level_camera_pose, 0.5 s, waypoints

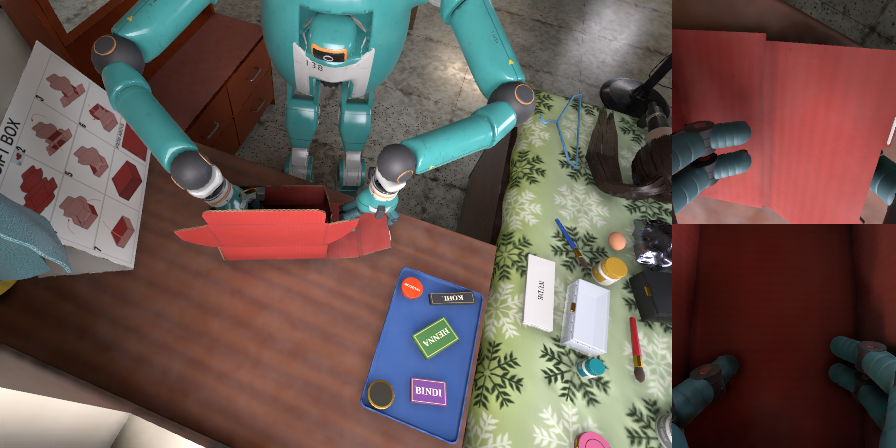R -120 774 438, 46 89 -1, 10 -6 -99, 71, tips 0 -44 144, 12 43 146, -12 43 145. L 118 784 459, -13 99 -2, 99 14 6, 45, tips 0 32 130, 12 -30 131, -12 -30 131. Base. Camera 796, 5 86 51, 100 -6 0
R470694359546589499510494401071t500500500i500500500m500500500 L529696365487599498599514506045t500500500i500500500m500500500 B500500500

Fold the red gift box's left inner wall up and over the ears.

R470697361546589502510496401070t500500499m500498501 L518689364504600500600496506042t500499500i500503499m500503499
